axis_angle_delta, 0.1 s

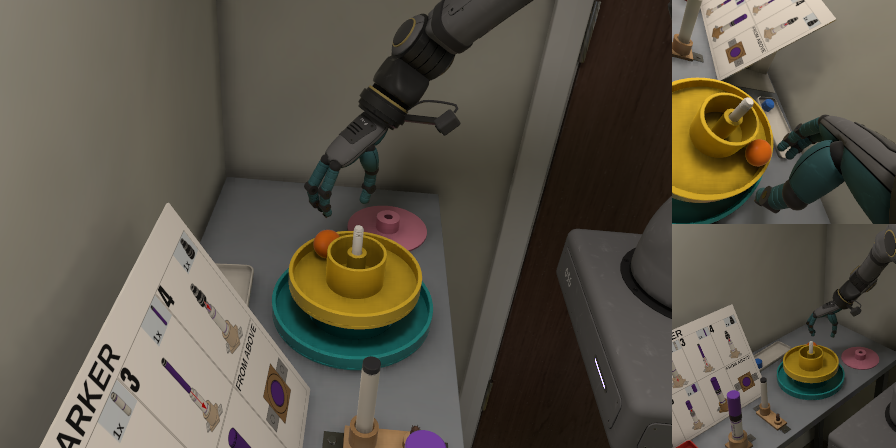R 461 -113 124, 0 0 -100, 83 56 0, 47, tips 12 10 105, 18 69 105, 3 69 105. Base. Camera 442 597 593, 3 -81 -58, -100 -8 5

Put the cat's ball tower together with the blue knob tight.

position: -3.0 -5.6 -2.7; rotation: 0.00 0.00 -1.00 11.3; gripper: 4.7; thumb: 0.0 0.0 0.0; index: 0.0 -0.1 0.0; middle: 0.0 0.0 0.0
base: 0.0 0.0 0.0
